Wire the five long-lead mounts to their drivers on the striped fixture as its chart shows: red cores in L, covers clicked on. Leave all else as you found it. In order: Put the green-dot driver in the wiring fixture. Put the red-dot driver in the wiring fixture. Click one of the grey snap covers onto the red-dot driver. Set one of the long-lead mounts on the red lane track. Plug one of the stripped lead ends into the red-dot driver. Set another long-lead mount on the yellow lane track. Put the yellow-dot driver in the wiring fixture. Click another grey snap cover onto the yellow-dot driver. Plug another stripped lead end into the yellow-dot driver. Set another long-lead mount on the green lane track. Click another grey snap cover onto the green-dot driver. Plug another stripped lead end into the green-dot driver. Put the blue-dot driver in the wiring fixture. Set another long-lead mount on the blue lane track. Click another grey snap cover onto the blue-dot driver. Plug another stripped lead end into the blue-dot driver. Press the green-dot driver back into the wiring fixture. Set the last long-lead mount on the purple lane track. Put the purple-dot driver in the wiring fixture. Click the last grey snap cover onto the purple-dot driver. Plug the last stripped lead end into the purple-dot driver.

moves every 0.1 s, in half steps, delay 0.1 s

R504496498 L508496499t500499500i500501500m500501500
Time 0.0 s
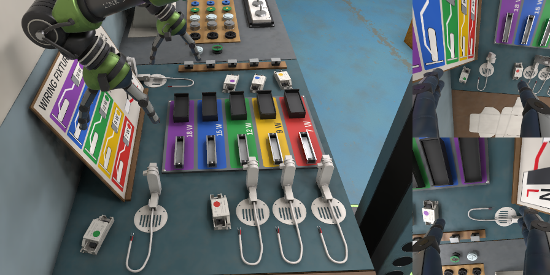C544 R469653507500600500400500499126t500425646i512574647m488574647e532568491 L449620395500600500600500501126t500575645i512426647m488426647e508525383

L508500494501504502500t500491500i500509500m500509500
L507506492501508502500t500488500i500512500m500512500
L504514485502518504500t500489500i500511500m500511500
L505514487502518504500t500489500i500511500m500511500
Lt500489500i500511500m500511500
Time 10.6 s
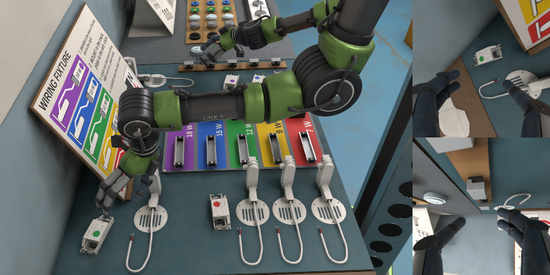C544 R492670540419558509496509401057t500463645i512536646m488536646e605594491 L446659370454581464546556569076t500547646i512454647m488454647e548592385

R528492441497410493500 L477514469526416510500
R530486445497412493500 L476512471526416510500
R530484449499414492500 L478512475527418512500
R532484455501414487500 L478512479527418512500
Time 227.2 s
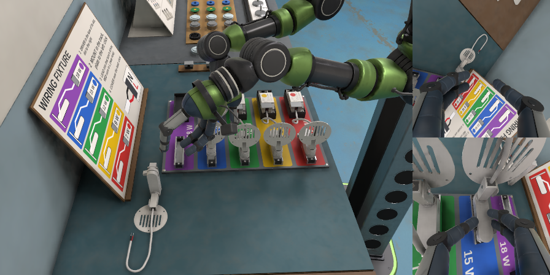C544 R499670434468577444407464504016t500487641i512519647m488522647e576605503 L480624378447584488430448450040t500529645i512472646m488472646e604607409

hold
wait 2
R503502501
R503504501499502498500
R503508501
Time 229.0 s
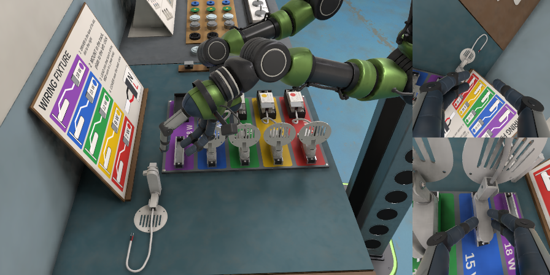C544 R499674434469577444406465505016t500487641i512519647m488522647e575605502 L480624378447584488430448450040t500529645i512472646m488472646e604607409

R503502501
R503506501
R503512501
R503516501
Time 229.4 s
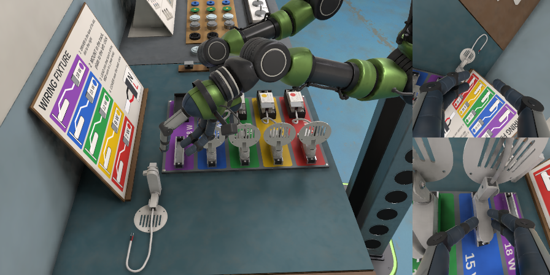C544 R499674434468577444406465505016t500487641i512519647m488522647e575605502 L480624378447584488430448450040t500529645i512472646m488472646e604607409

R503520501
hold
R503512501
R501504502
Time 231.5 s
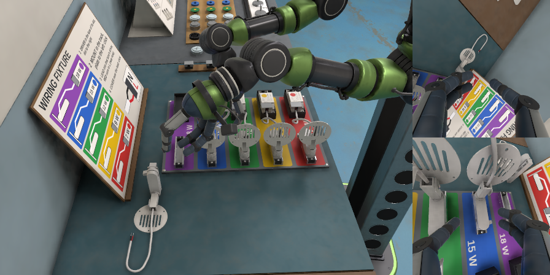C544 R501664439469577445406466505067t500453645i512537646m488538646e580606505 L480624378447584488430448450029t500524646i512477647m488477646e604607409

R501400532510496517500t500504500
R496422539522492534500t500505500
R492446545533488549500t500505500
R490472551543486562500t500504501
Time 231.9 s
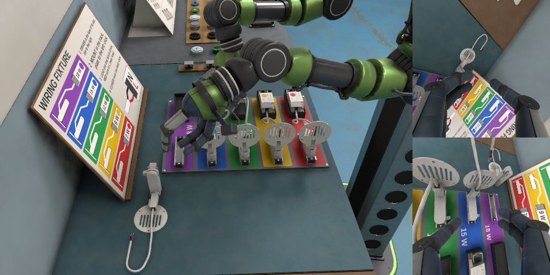C544 R501649445461577450411454499063t500458645i512537646m488537646e584607507 L480624378447584488430448450030t500524646i512477647m488477646e604607409

R489490553548484568500t500503500
R491502557552484571500t500502500
R491510559554482570500
R491514561554480570500t500501500
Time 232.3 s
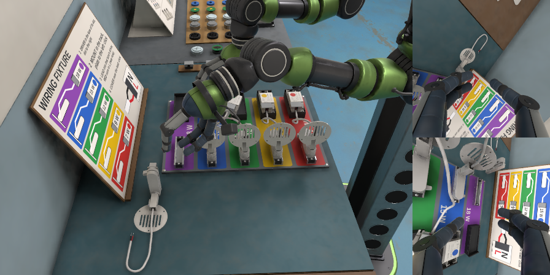C544 R498648454436569465435428476059t500461645i512537647m488537646e594609511 L480624378447584488430448450030t500524646i512477647m488477646e604607409

R491516561556478569500
R491516563556474569500
R492516565557472568500
R495514566558468566500 L502500504499500498500
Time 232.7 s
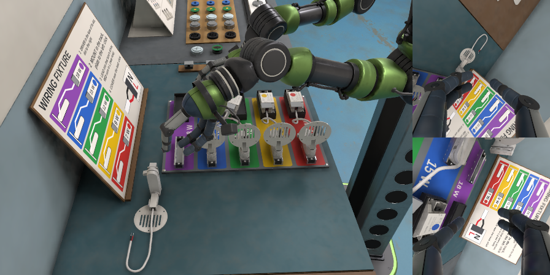C544 R495650465416549475471422445058t500462645i512537647m488537646e606609518 L480624378447584488430448450030t500524646i512477647m488477646e604607409

R495512566558466566500 L499502507495500494500
R494510569559462561500 L490508522486498480500
R495512571561458556500 L482516539477496464500
R493516576561454547500 L474522560466492449500
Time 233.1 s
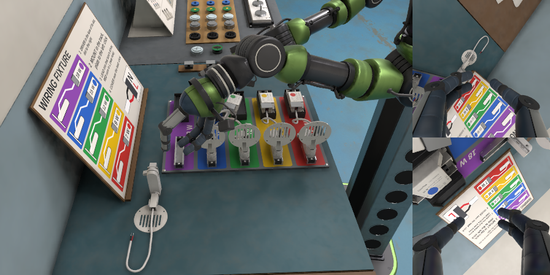C544 R493650476408525469511442419058t500462645i512537647m488537646e616608525 L479625380453587484427451452030t500524646i512477647m488477646e602608408

R492524580560448536500 L474522578457488438500
R491536587558444522500 L478520591451484435500
R495546595557442509500 L483518602448480434500
R496548603552440503500 L492518609447476436500
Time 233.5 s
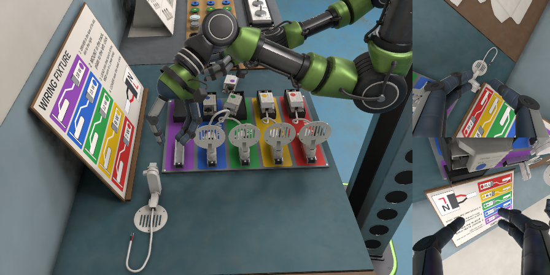C544 R491654489416521450546477414058t500462645i512537647m488537646e624606522 L476630392486590459416467457030t500524646i512477647m488477646e583609406

R498544611547440501500 L501516614445474437500
R503538617541436499500 L518516613443472438500
R509532621539434493500 L535514607442472441500
R515528625539432484500 L560514583443476447500
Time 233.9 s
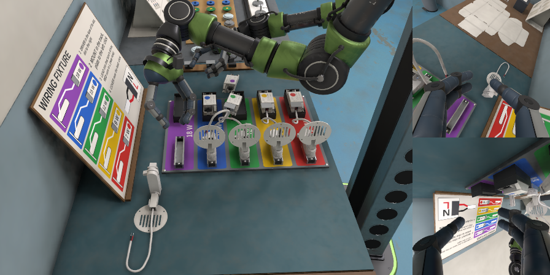C544 R491662507438537431574499433058t500462645i512537647m488537646e617608511 L477632410524570433414484452030t500524646i512477647m488477646e559605417

R521522624540434473500 L574514557448480453500
R524516621543438459500 L568512529461486467500
R524510612544444452500 L549508511475490478500
R521508596539454451500 L529504500
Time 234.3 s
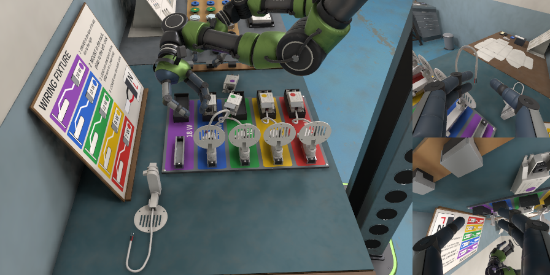C544 R494667527473561426593498464058t500462645i512537647m488537646e599609517 L488634419546540421416490447030t500524646i512477647m488477646e550600427

R517508576532464459500
R510506546522478470500
R504504523512488483500
R502502505
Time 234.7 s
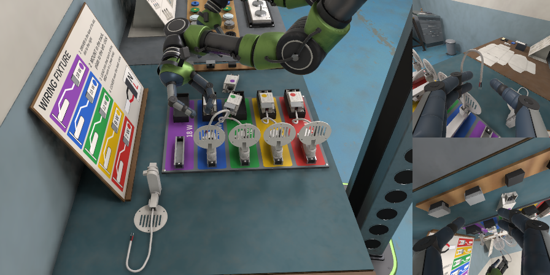C544 R498669540502576435596481481058t500462645i512537647m488537646e585607526 L490634419548536420417491446030t500524646i512477647m488477646e550600428

R502500499
hold
hold
hold
hold
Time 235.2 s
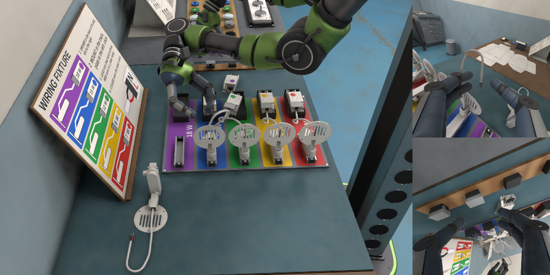C544 R498669541504577436596480482058t500462645i512537647m488537646e584607527 L490634419548536420417491445030t500524646i512477647m488477646e550600428

hold
R502498499
hold
R501498497 L502500495
R500498496
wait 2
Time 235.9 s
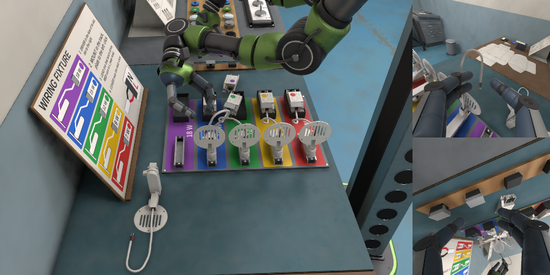C544 R497669540504577436596480482058t500462645i512537647m488537646e584607527 L490634419548536420417491445030t500524646i512477647m488477646e550600428

hold
R502502499 L504502494t500496500i500504500m500504500
R502508499 L508504490498502501500t500495500i500505500
R498520501500498500500 L516508477499504503500t500495500m500504500
R496530502 L525514467499508503500t500499500i500501500m500501500
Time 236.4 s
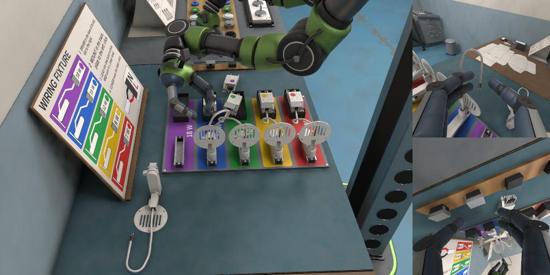C544 R497670540504577436596480482058t500462645i512537647m488537646e584607527 L491635418548536420416491446023t500521646i512480647m488480646e551600427

R496536502 L528516459t500492497i500506498m500506498
R498536501501498502500 L526516460498506501500t500498500i500502500m500503500
R500526500 L519512469t500493498i500505499m500505499
R500516500 L511506482t500488495i500510497m500509497
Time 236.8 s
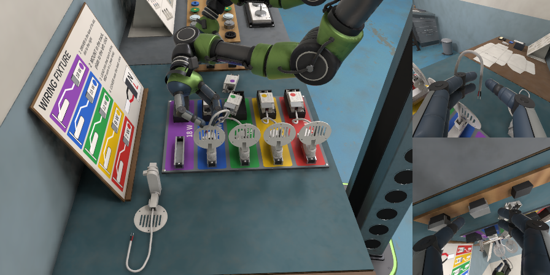C544 R497676541505576436597480483058t500462645i512537647m488537646e581606528 L495638412545536418415490449015t500516644i512484646m488484646e557603423

L507502490t500502501i500499501m500499501
hold
Lt500509503i500494502
hold
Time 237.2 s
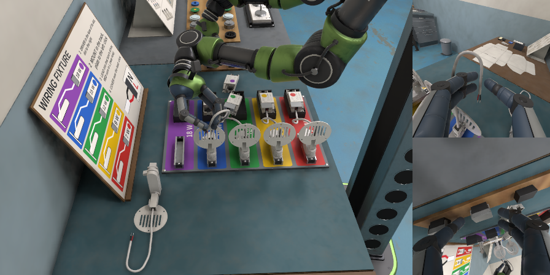C544 R497678541505577436597480484058t500462645i512537647m488537646e580606529 L496638410544535418414489450013t500515645i512485646m488485646e559604421

Lt500501500i500499500
hold
hold
Rt500508500i500492500m500492500 Lt500496500i500505500m500505500
Rt500512500i500488500m500488500
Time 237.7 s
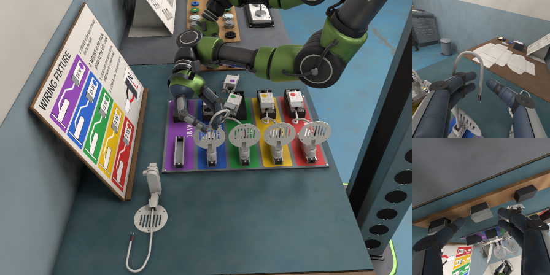C544 R497678541505577436597480483058t500462645i512537647m488537646e580606529 L496638410544535417414489450017t500518645i512483647m488483647e559604421

Rt500512500i500488500m500488500 Lt500496500i500505500m500505500
Rt500512500i500488500m500488500 Lt500496500i500505500m500505500
Rt500512500i500488500m500488500 Lt500496500i500505500m500505500
Rt500501500i500499500m500501500 Lt500496500i500505500m500505500
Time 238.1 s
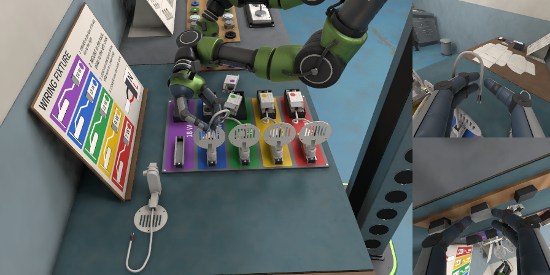C544 R497678541505577436597480484031t500476646i512525647m488523646e580606529 L496638410544535417414489450006t500513645i512489647m488489647e559604421

Rt500500498i500498498m500501499 Lt500496500i500505500m500506500
Rt500503497i500496497m500501498 Lt500501500i500506500m500506500
Ri500495498m500498499 Lt500499499i500502499m500502499
Rt500506499i500493499m500496500 Lt500495498i500505498m500504498
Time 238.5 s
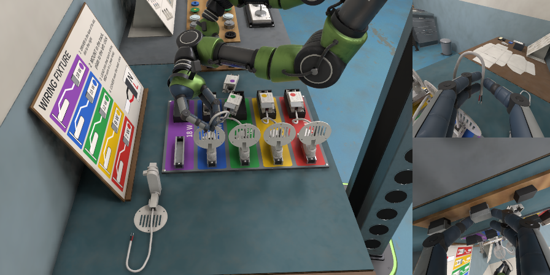C544 R497678541505577436597480483028t500479644i512524646m488522645e580606529 L496638410544535417414489450002t500512646i512493648m488494648e559604421

Lt500490497i500506497m500506497
Ri500492499m500497500 Lt500489496i500508497m500508497
Ri500491498m500497499
Rt500505499i500490498 Lm500507497
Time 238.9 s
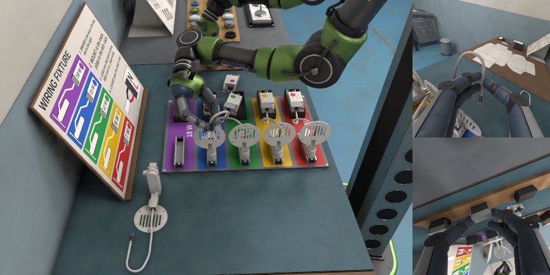C544 R497678541505577436597480483025t500480644i512525647m488518646e580606529 L496638410544535417414489450000t500510645i512494647m488494647e559604421

hold
Rt500506499m500499500
Ri500490497m500499500
Ri500489497
